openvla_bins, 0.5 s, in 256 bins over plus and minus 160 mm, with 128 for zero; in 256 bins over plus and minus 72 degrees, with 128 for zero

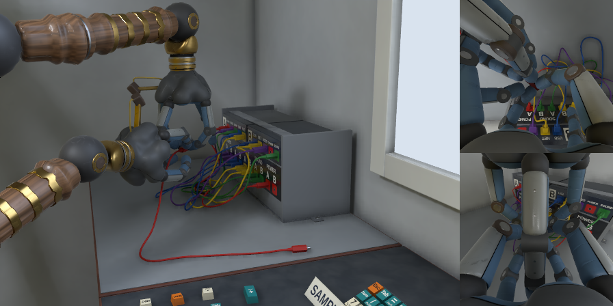R -116 -3 1081, 48 -5 88, 58 77 -28, 23, tips 0 -19 179, 23 0 179, 0 23 179, -22 0 179. L -100 -9 1111, 2 97 23, -87 -9 48, 5, tips 0 11 163, 115 0 177, 0 -13 162, -116 0 177. Base. Camera 1209, -3 -97 -23

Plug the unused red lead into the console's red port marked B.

129 126 128 128 128 128 11 128 129 127 122 128 128 128 122 128 135 128 128 128 126 128 128 128 128 0 128 128 128 128 128 128 128 128 128 128 128 128 128 128 128
